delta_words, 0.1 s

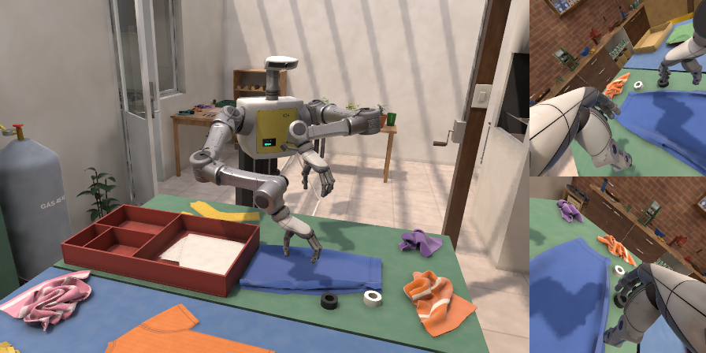R 134 666 1082, 4 100 -1, 96 -4 -29, 74, tips 11 6 134, 25 96 136, 7 96 135, -12 97 131. L 201 529 1322, 0 100 0, -73 0 68, 74, tips 11 -6 134, 25 -96 136, 7 -96 135, -11 -96 131. Base. Camera 1595, 1 34 94, 100 -2 0

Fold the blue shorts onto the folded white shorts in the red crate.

R down 10 tipaway 0 close 1t500500500i500500500m500499500r500501500 L left 2 down 31 near 7 ccw 4 open 1t500500500i500500500m500500500r500500500 B500500500
